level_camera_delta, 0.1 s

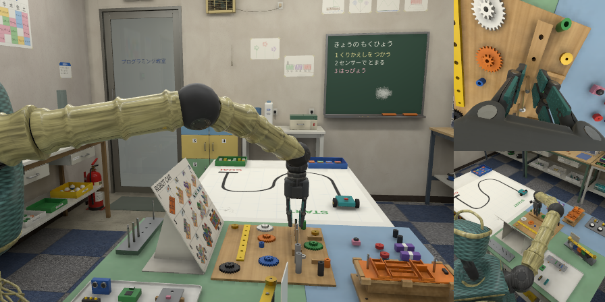R 233 486 1293, 0 100 0, 99 0 -13, 24. Base. Camera 1309, 0 18 98, 100 1 0

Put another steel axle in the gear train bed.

R501504500500500500500 B500500500
